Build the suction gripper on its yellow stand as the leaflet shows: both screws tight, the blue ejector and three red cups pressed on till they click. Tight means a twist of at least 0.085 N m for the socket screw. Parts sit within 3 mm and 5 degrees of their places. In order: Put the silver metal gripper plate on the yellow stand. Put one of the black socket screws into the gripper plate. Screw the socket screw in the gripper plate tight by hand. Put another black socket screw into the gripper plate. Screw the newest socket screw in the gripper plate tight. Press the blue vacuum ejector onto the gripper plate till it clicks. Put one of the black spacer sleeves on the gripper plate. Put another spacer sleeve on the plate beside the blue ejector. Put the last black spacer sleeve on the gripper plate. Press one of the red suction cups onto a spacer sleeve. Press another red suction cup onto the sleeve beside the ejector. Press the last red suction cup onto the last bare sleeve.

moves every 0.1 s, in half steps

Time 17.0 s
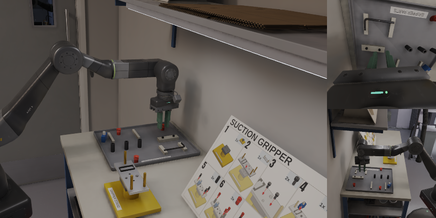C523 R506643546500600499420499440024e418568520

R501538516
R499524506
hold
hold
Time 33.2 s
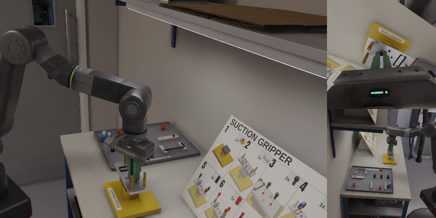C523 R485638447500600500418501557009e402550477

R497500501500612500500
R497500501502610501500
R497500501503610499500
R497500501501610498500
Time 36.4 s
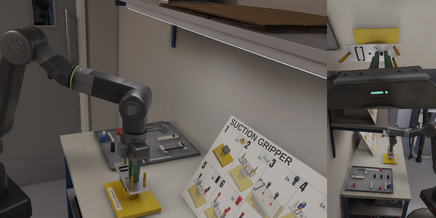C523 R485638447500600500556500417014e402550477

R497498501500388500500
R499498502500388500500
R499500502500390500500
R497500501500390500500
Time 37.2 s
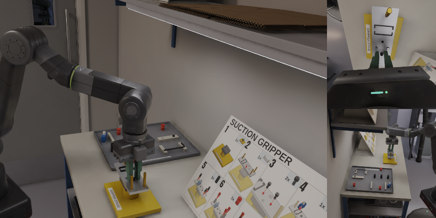C523 R485638447501600500577499564014e402550477

R498498504500388500500
R499500502499390502500
R498500499497390501500
R497498501500390500500
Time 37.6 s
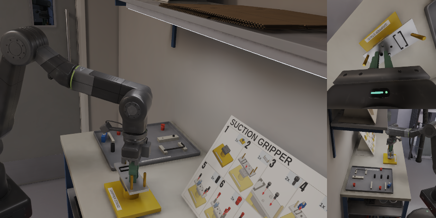C523 R485638447500600500503500600014e402550477

R497498501500390500500
R498498499500390500500
R497498501500388500500
R497498501498388499500
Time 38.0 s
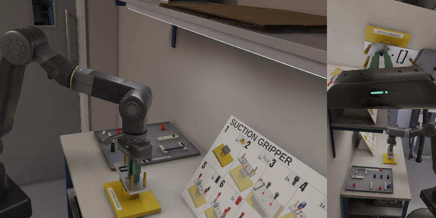C523 R485638447500600500428500569014e402550477

R499498502498390499500
R499498502500390500500
R498500499500390500500
R498500499498390499500
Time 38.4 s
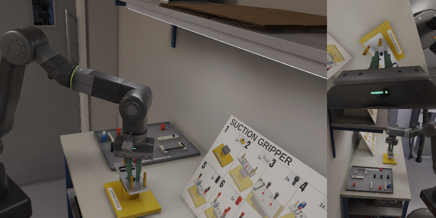C523 R485638447500600500400500493014e402550477

R497498501498390499500
R497498501500388500500
R497498501500388500500
R497498501500398500500
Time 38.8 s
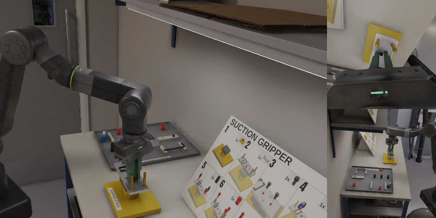C523 R485638447500600500439500421014e402550477

R499498502500436500500
hold
hold
R497498501500500500486
hold
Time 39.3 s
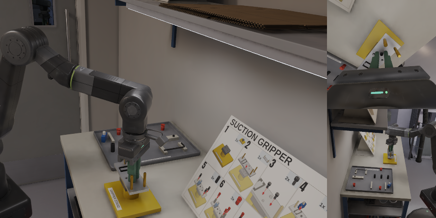C523 R485638447500600500463500407014e402550477

hold
hold
hold
hold
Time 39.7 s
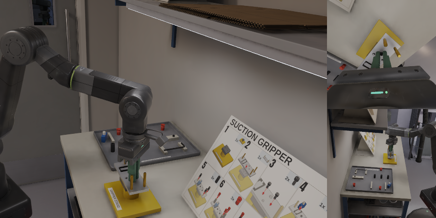C523 R485638447500600500463500407008e402550477

R498498499498508499500
R498500499500546500500
R497500501500588500500
R497500501500606500500
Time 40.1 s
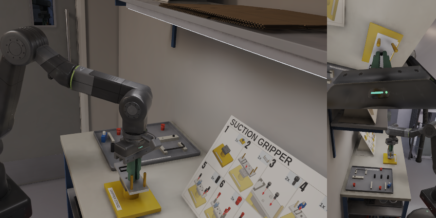C523 R485638447500600500427500432008e402550477

R497500501500610500500
R498500499500610500500
R498500499500610500500
R498500499500610500500
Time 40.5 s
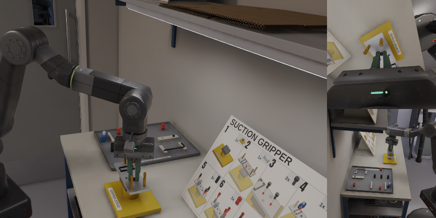C523 R485638447500600500400500508008e402550477

R497498501500612500500
R497500501500612500500
R496500500500610500500
R496500500500610500500
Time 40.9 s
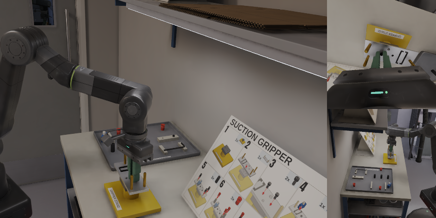C523 R485638447500600500439500580008e402550477

R496500500500610500500
R496500500500610500500
R496498500500610500500
R496498500502610501500
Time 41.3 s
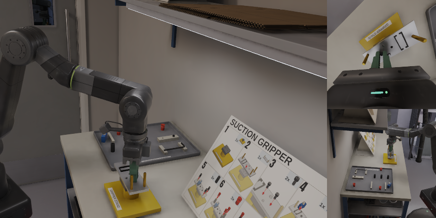C523 R485638447500600500508500600008e402550477

R496500500503610499500
R497498501501610498500
R497498501500610500500
R497498501502610501500
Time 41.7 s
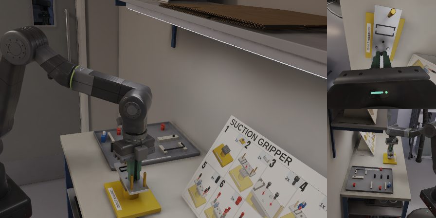C523 R485638447500600500585500553008e402550477

R497498501502612501500
R497498501500612500500
R497498501500610500500
R497498501500610500500
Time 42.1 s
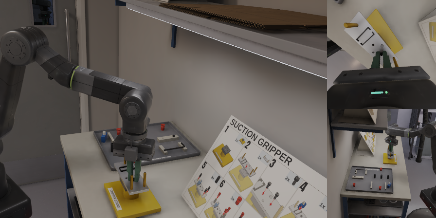C523 R485638447500600500596500472008e402550477

R497498501501610498500
R497498501501610498500
R497498501500610500500
R497498501500610500500
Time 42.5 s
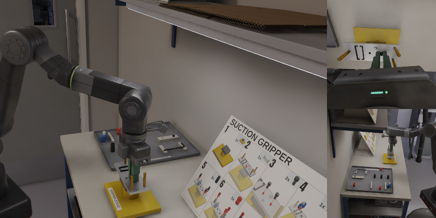C523 R485638447500600500544500410008e402550477

R497498501500604500500
R497498501500564500500
R497498501500522500500
hold
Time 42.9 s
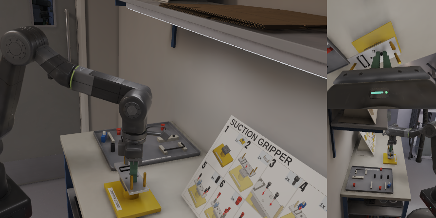C523 R485638447500600500506500400008e402550477

hold
R497498501500500500510
R497498501500500500505
hold
hold
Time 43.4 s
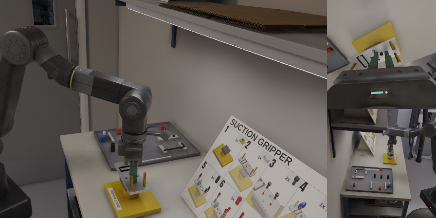C523 R485638447500600500506500400018e402550477

hold
hold
R500500500500492500500
R500500500500454500500
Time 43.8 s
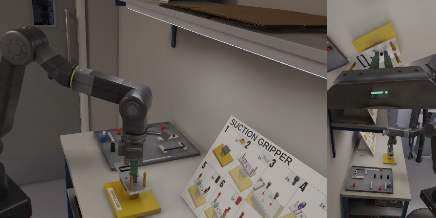C523 R485639447500600500513500401013e402550477

R497498501500412500500
R497498501500394500500
R497498501500390500500
R497498501500390500500
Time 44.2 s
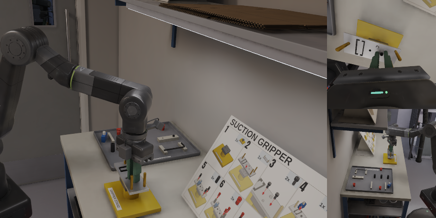C523 R485638447500600500580500440013e402550477

R497498501500390500500
R497500501500388500500
R498500499500388500500
R498498499500390500500
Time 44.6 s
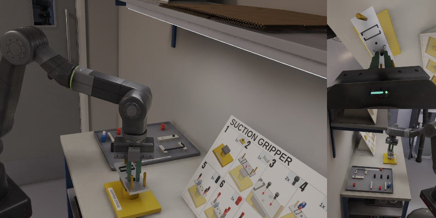C523 R485639447500600500598500519013e402550477

R499498502500390500500
R499498502500390500500
R497498501498390499500
R497498501498390499500
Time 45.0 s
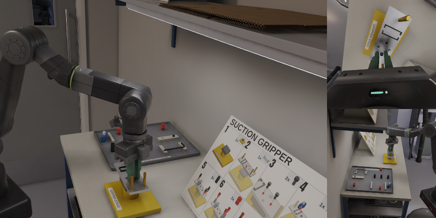C523 R485638447500600500561500580013e402550477

R497498501500390500500
R500500500500390500500
R498500499500390500500
R497498501498388499500
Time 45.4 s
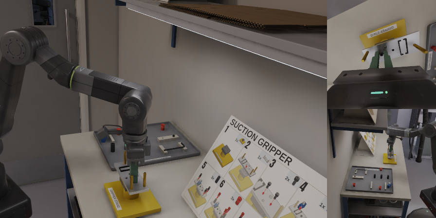C523 R485639447500600500472500596013e402550477

R497498501498388499500
R499498502500390500500
R499498502499390502500
R497498501498390499500
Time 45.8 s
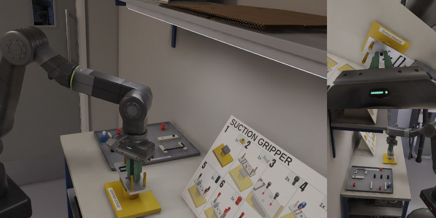C523 R485638447500600500410500543013e402550477

R497498501498390499500
R498498499500390500500
R497500501500390500500
R497500501500390500500
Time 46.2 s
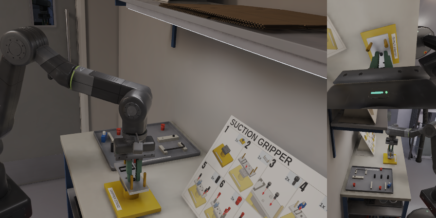C523 R485639447500600500407500462013e402550477

R497498501498388499500
R500498500498388499500
R497498501500398500500
R497498501500436500500
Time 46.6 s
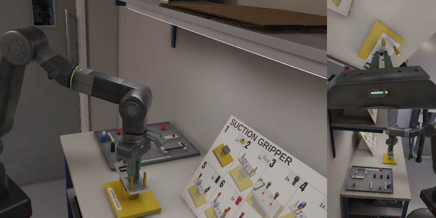C523 R485639447500600500460500408013e402550477

hold
hold
R497500501500500500487
hold
hold
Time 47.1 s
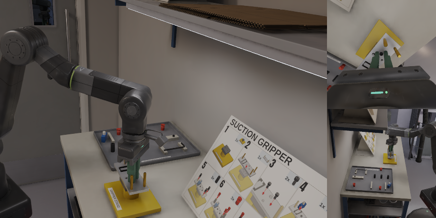C523 R485639447500600500464500407009e402550477

hold
hold
hold
R498498499500508500500
R498498499500546500500
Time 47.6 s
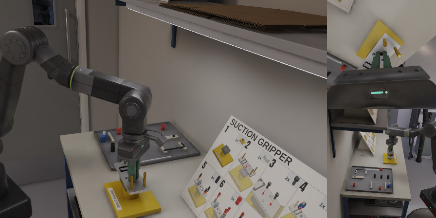C523 R485639447500600500458500409009e402550477

R498498499500588500500
R498498499500608500500
R498498499500610500500
R498498499500610500500
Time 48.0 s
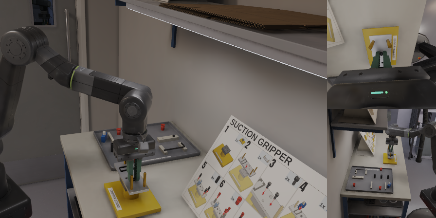C523 R485639447500600500410500457009e402550477

R498498499500612500500
R498498499500612500500
R496498498500610500500
R496498498500610500500
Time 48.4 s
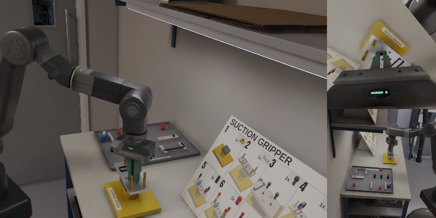C523 R485639447500600500412500547009e402550477

R496498498500612500500
R496498500500612500500
R496498500500610500500
R496498500500610500500
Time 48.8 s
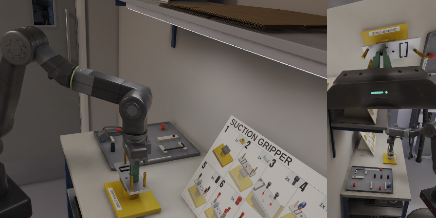C523 R485639447501600500476500597009e402550477

R496498500500612500500
R496498500502612501500
R496498500502610501500
R496498500502610501500
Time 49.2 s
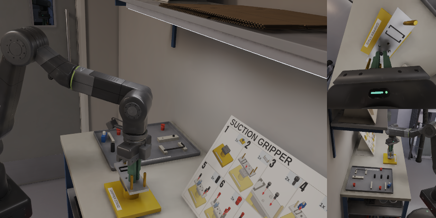C523 R485639447500600500556500583009e402550477

R495498502500612500500
R495498502500612500500
R496498503500610500500
R496498503503610499500
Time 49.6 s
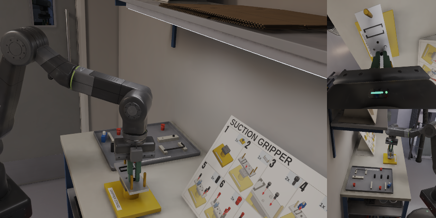C523 R485639447500600499599500514009e402550477

R496498503503612499500
R496498503500612500500
R496498503500610500500
R497498501501610498500
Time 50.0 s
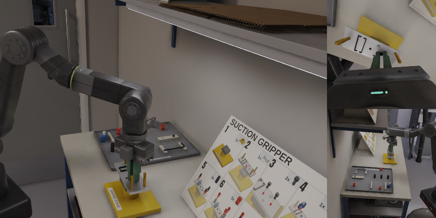C523 R485639447500600500576500435009e402550477

R499498502501612498500
R499498502502610501500
R499498502502602501500
R499498502501564498500
